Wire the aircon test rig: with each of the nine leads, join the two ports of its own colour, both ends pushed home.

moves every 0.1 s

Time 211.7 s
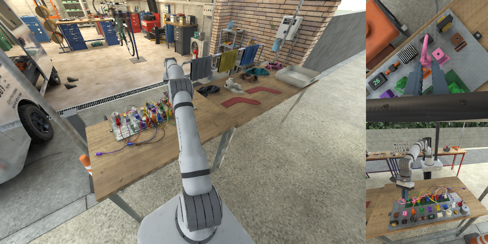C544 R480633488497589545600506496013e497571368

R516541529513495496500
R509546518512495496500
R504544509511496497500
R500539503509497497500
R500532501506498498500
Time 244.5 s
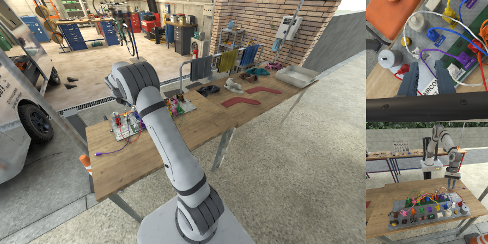C544 R409631427489592537594522474025e469545336

R491483466486512511500
R489489462487512510500
R489495461487511510500
R489498461487511511500
R488500461486511511500
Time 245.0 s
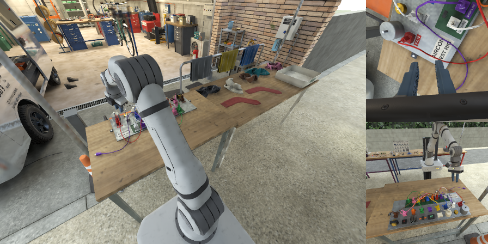C544 R403627407476595519581530450025e472538329

R488502461486511511500
R488504461486511511500
R488505462487512511500
R488508462487512511500
R487511464487511511500
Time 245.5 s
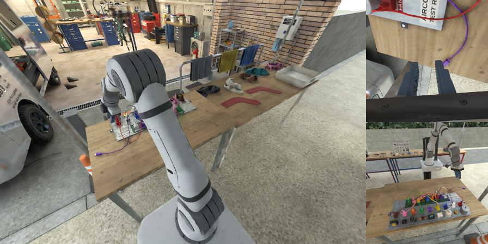C544 R396630388460592504563530428025e475534323

R487515466486511511500
R487518468486511511500
R487522471487511510500
R488525474487511510500
R488529478486511511500
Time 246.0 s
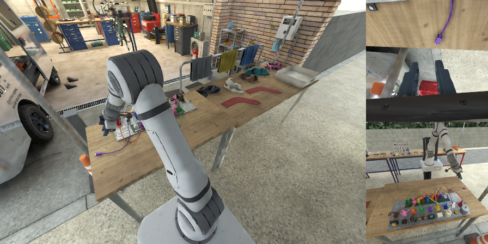C544 R389640373443582493542521412025e473534322

R488531481486512511500
R489532485487512511500
R490533488487511511500
R491533492487511511500
R491532495487511510500
